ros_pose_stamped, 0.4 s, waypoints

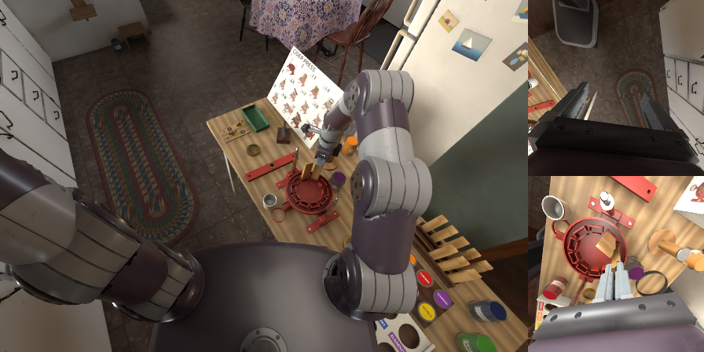R 497 -215 218, 1 0 -100, 91 -42 1, 7. L 211 437 371, 0 0 -100, 1 100 0, 94. Base. Camera 9 1 958, 50 0 -87, -1 -100 0
right_pose: {position: {x: 0.4966, y: -0.2149, z: 0.2182}, orientation: {x: 0.841, y: 0.541, z: 0.003, w: 0.002}}
right_gripper: {position: 0.0067}
left_pose: {position: {x: 0.2111, y: 0.4367, z: 0.3708}, orientation: {x: -0.005, y: -1.000, z: -0.002, w: 0.002}}
left_gripper: {position: 0.0940}
base: {forward: 0.0000, left: 0.0000, turn_left: 0.000}

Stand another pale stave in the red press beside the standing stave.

right_pose: {position: {x: 0.4963, y: -0.2156, z: 0.2166}, orientation: {x: 0.841, y: 0.541, z: 0.001, w: 0.005}}
right_gripper: {position: 0.0000}
left_pose: {position: {x: 0.2112, y: 0.4365, z: 0.3709}, orientation: {x: -0.005, y: -1.000, z: -0.002, w: 0.002}}
